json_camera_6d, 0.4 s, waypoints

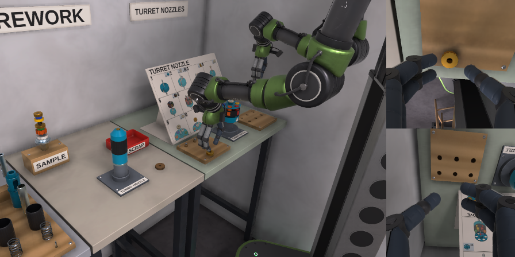R 289 -230 1345, -6 89 46, -53 36 -77, 26, tips 0 -22 146, 12 21 147, -12 21 146. L 63 54 1084, -6 88 46, 66 -31 68, 36, tips 0 27 145, 12 -26 146, -12 -26 146. Base. Camera 602, 6 -89 -46
{"right": {"position": [0.289, -0.230, 1.345], "rotation": [0.848, 0.285, -0.446, -0.527, 0.362, -0.769], "gripper": 0.026, "thumb": [0.000, -0.022, 0.146], "index": [0.012, 0.021, 0.147], "middle": [-0.012, 0.021, 0.146]}, "left": {"position": [0.063, 0.054, 1.084], "rotation": [-0.745, -0.346, 0.570, 0.664, -0.312, 0.680], "gripper": 0.036, "thumb": [0.000, 0.027, 0.145], "index": [0.012, -0.026, 0.146], "middle": [-0.012, -0.026, 0.146]}, "base": [0.000, 0.000, 0.000]}

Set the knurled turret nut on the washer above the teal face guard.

{"right": {"position": [0.288, -0.230, 1.344], "rotation": [0.848, 0.285, -0.446, -0.527, 0.362, -0.769], "gripper": 0.026, "thumb": [0.000, -0.023, 0.145], "index": [0.012, 0.021, 0.147], "middle": [-0.012, 0.020, 0.146]}, "left": {"position": [0.061, 0.079, 1.099], "rotation": [-0.745, -0.346, 0.570, 0.664, -0.311, 0.680], "gripper": 0.036, "thumb": [0.000, 0.027, 0.145], "index": [0.012, -0.026, 0.146], "middle": [-0.012, -0.026, 0.146]}, "base": [0.000, 0.000, 0.000]}
